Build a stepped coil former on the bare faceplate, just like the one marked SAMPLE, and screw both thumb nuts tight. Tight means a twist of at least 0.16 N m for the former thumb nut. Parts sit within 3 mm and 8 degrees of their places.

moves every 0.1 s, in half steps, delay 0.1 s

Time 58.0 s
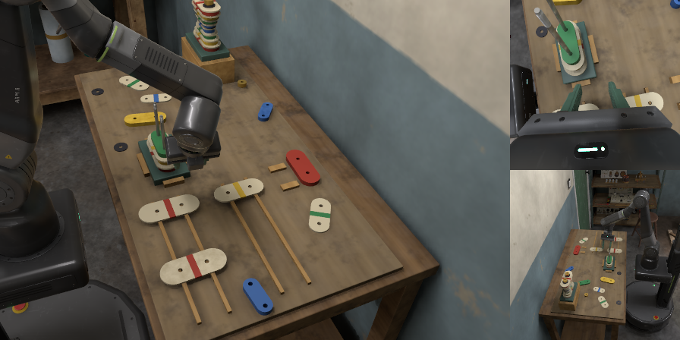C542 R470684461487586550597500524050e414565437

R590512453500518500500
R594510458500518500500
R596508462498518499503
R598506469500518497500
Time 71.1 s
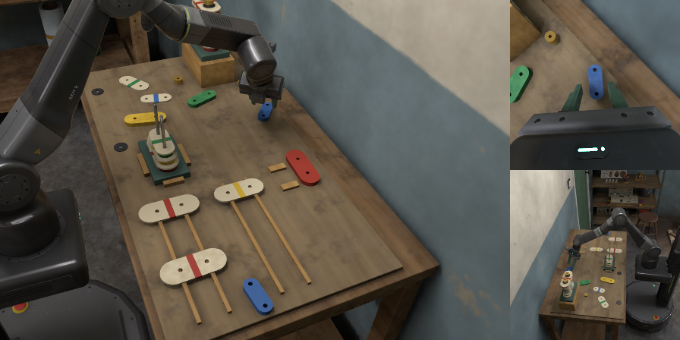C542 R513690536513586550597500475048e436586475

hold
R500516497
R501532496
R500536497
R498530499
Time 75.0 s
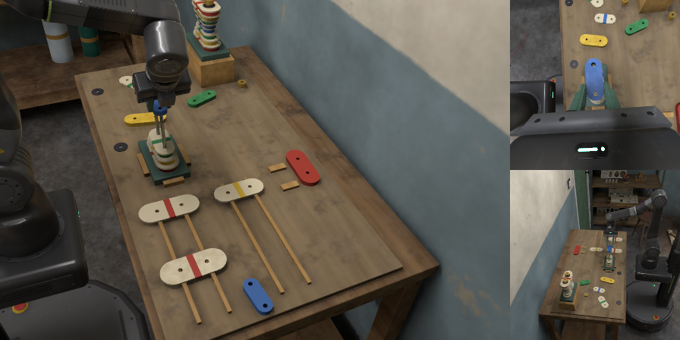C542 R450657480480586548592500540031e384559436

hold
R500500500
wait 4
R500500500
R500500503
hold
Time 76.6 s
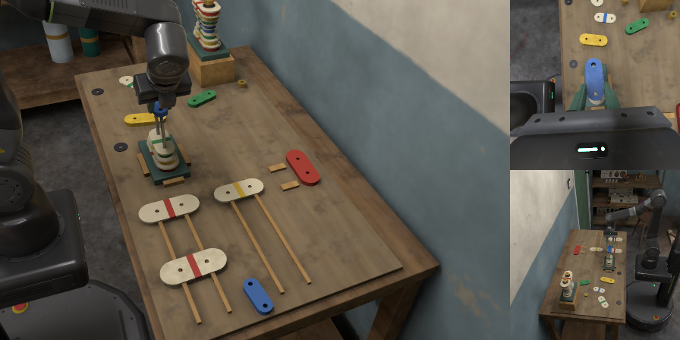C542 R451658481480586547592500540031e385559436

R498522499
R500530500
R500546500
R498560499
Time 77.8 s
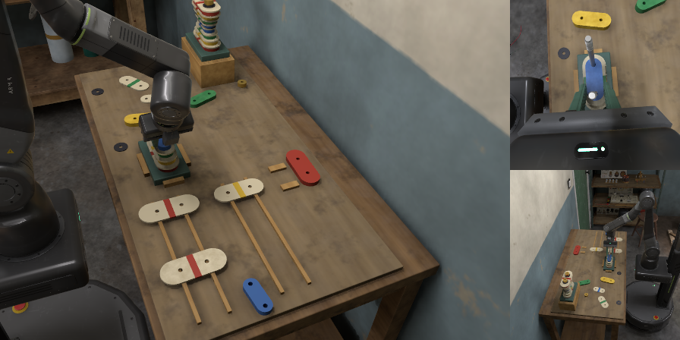C542 R451682481480586548592500540031e402561443

hold
hold
hold
hold
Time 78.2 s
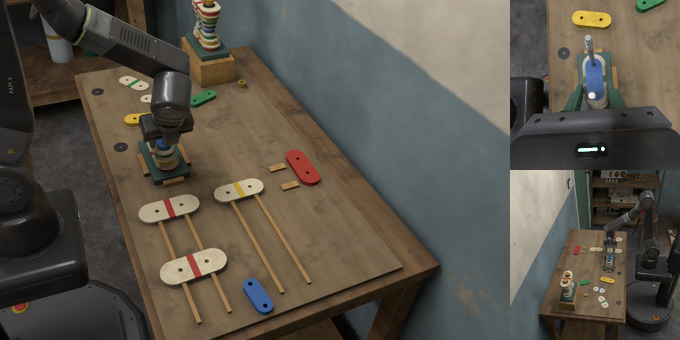C542 R451683481480586548592500540044e402561443

hold
R499472502
R498442506498496499500
R494420518497490498500
R493412530494484498500
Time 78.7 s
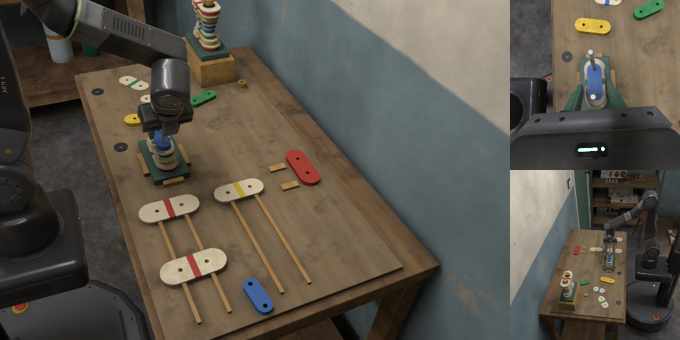C542 R450674482479586546591500542044e397560441

R489414544491478496500
R488420556489472494500
R486434562489468494500
R488450563490466493500
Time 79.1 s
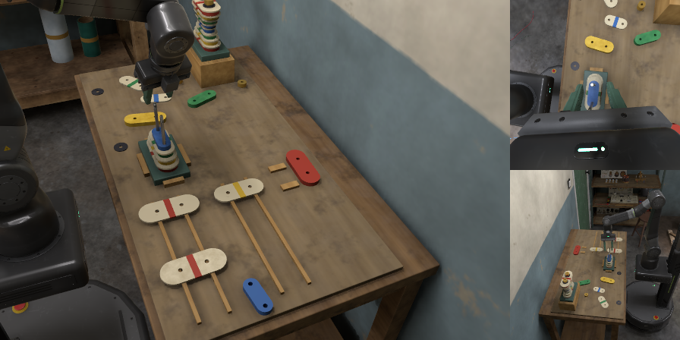C542 R448656492475590536582500557044e387559439

R486468565492466491500
R485484564492466491500
R485500564492466491500
R486512562493466490500
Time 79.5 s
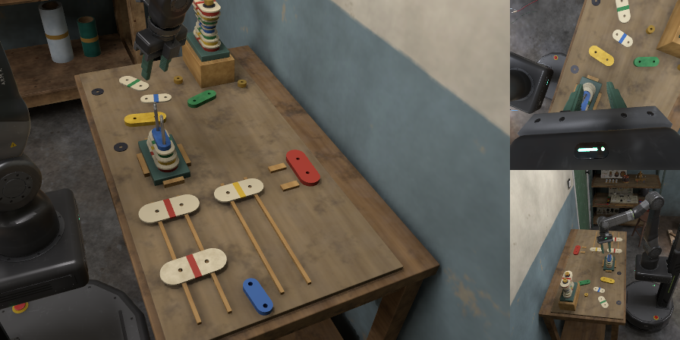C542 R445650506474594522564500577044e389559444

R485524564493468490500
R485534564496468489503
R486546562496466489500
R486554562495466486500
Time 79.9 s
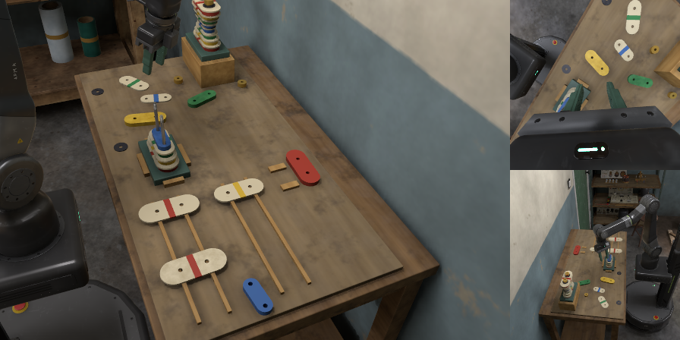C542 R442656521478597510542500591044e393561454

R488560563497468488500
R486562562497468488500
R486566562498466486500
R486566562501466486500
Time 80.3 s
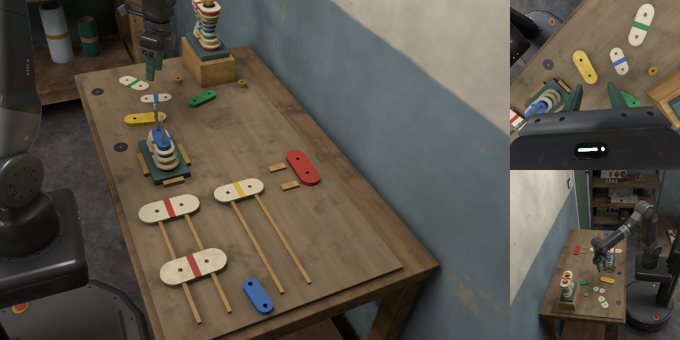C542 R439670535486599502518501598047e396566468

R486564562501468486500
R486562559501468488500
R488556553501470488500
R489550544503476490500
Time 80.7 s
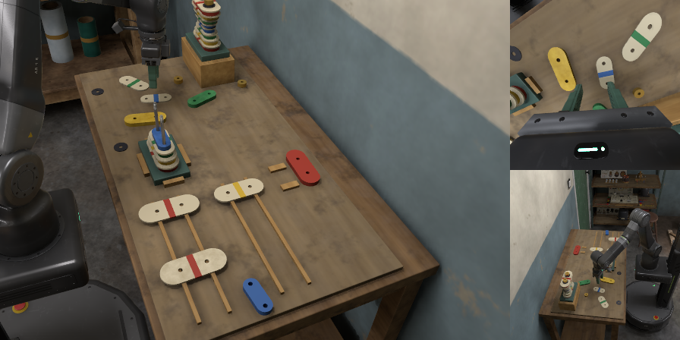C542 R436685549495600499493500600047e397573483

R491542528503484492500
R495534514502492497500
R499520504
hold
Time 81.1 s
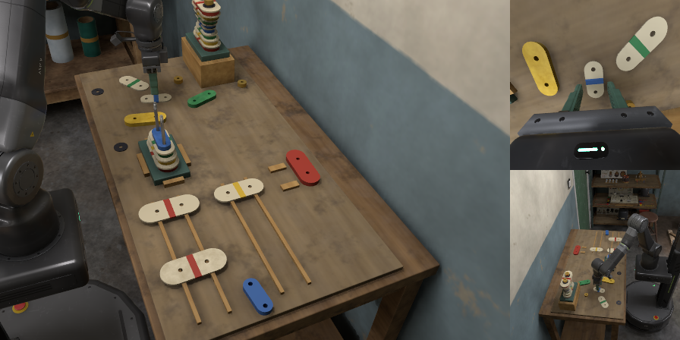C542 R434693555500600500482500598047e397577491

R500498497
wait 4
R500498497
R498496496
hold
R500498497
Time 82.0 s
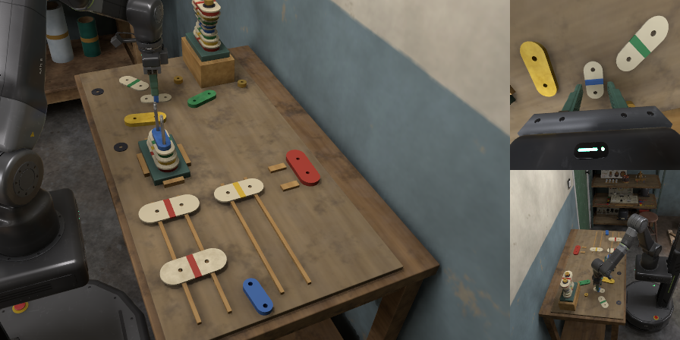C542 R434694555500600500482500598047e397578492

hold
hold
R500512497
R501524496
R501528496
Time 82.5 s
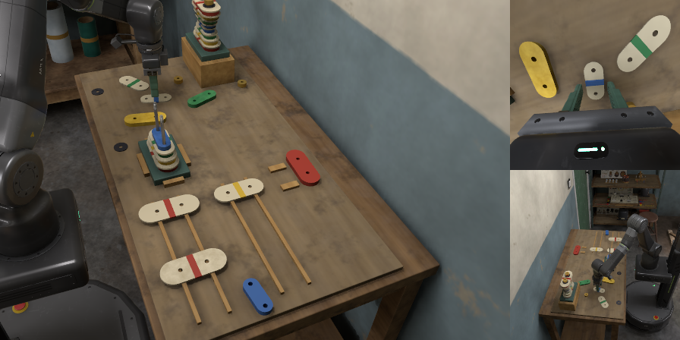C542 R434696554500600500482500598047e397578492

R500522497
R501516498
R501510498
R500506497
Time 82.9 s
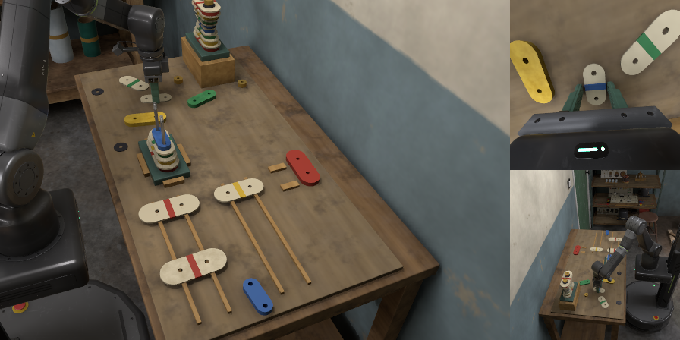C542 R435700554500600500482500598047e398580495

R498504499
R498502499
hold
R500498497500500500479
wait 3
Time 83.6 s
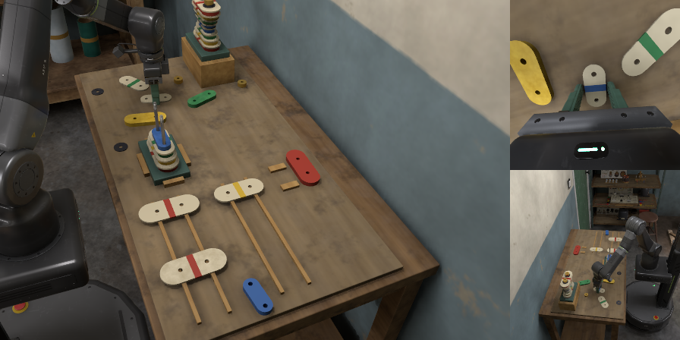C542 R435701554500600500482500598047e398581495

hold
hold
hold
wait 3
R500470493500496500500
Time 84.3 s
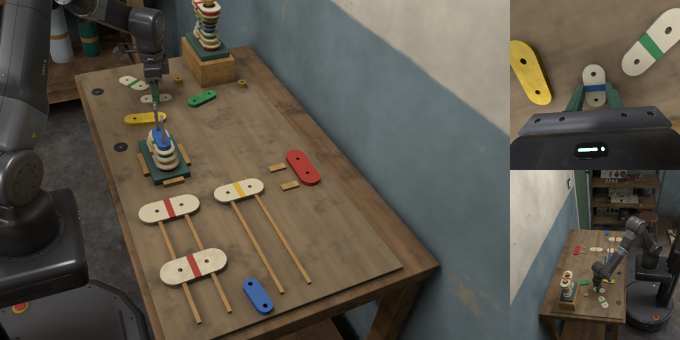C542 R435701554500600500482500598039e398581495

R502444487500490500500
R504434471501480498500
R506442455500470500500
R510450447500464500500
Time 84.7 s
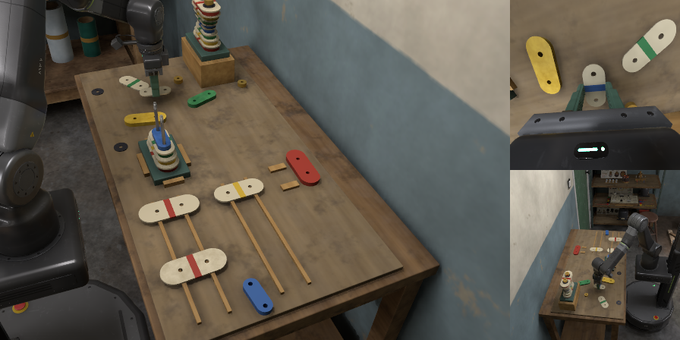C542 R435692551500600501474499597039e397576489

R510458447498462499500
R510460447498462499500
R510460447500464500500
R510462447500464500500
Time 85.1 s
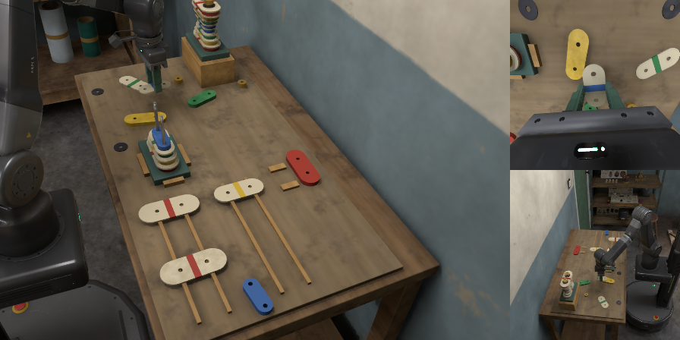C542 R437682540500600500448500585039e395569477

R510462447500462500500
R508460449497462500500
R510460447497464500500
R510462447500464500500
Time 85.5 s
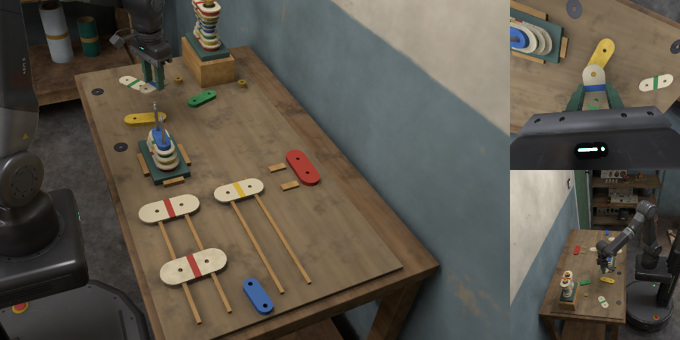C542 R440674529500600500426500567039e393565466

R510462447500464500500
R510460447500462500500
R511460448500462500500
R510462447498464499500
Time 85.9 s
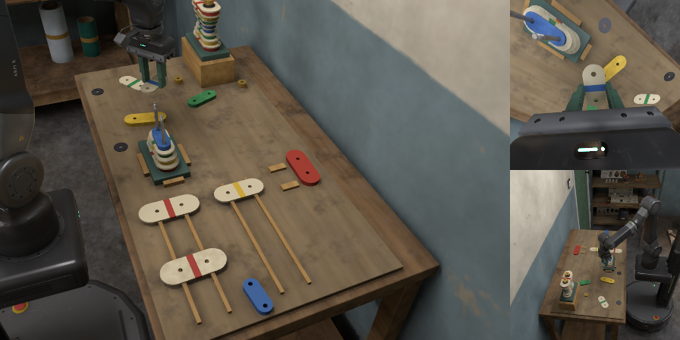C542 R442665517500600500410500543039e390561455

R508462449498464499500
R508462449500462500500
R511462448500462500500
R511462448500464500500
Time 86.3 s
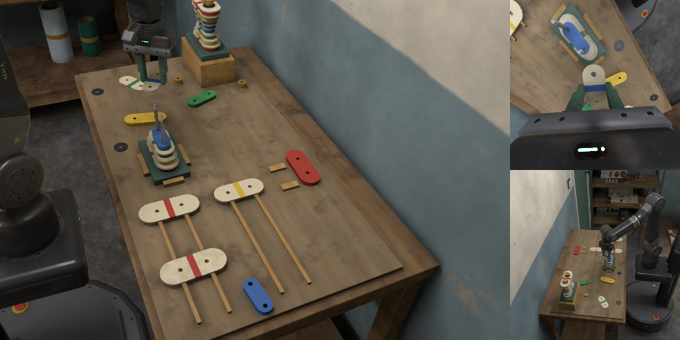C542 R444658508500600500402500520039e386559446

R510462447500464500500
R510466447498464499500
R510476450498462499500
R509494452499462502500
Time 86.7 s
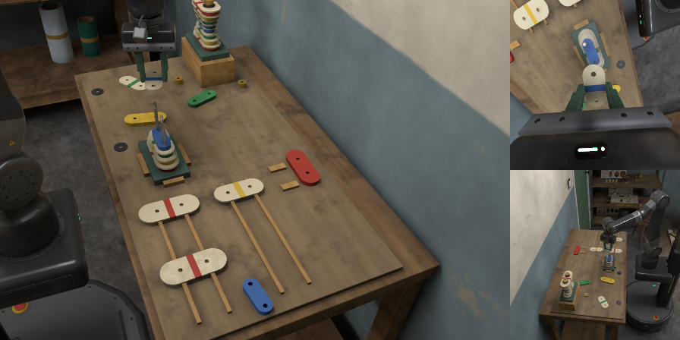C542 R447649495500600501401500488039e381558437

R508514453500466500500
R506538465498476499500
R504554478498486499500
R503548490500492500500
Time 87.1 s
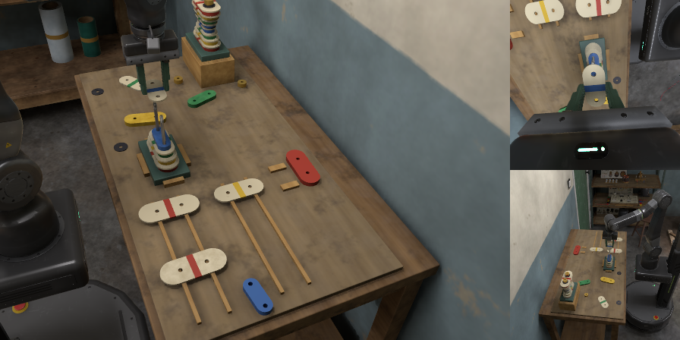C542 R448652485500600500407500464039e379558435

R501532496
R500516500
hold
hold
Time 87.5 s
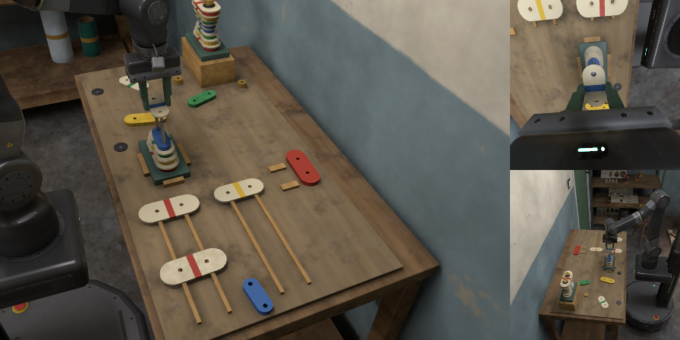C542 R449659484500600500408500461039e382558437

hold
hold
hold
R500500500
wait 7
R500502500
R500504500
R498510499
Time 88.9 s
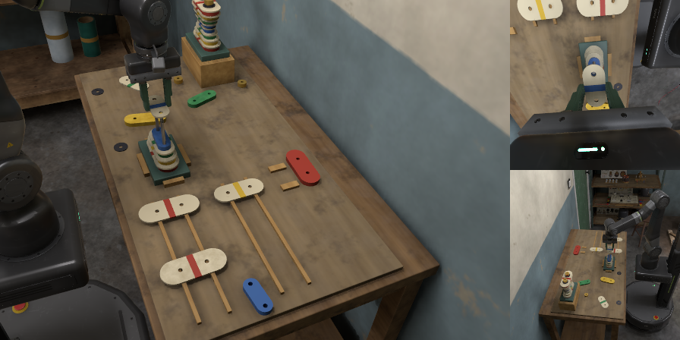C542 R449660484500600500408500461039e382558437

R500514497
R501520498
R500526500
R498540499
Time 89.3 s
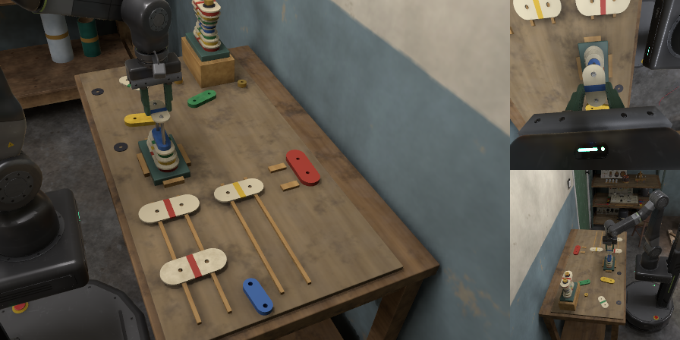C542 R449664484500600500408500461039e383559439

R500550500
R500556500
R500556500
R498544499
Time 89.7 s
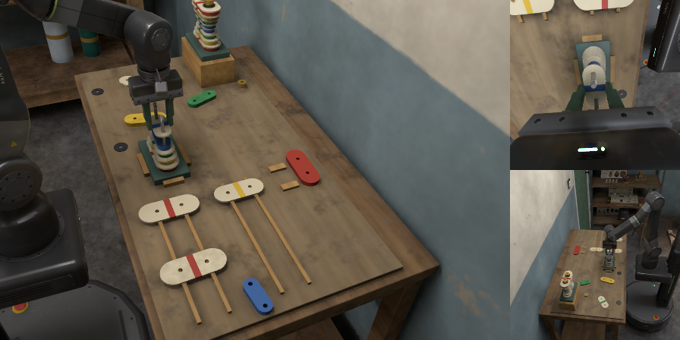C542 R449675484499600500408499461039e388559444

R498528499
R498516499
R501508498500500500513
hold
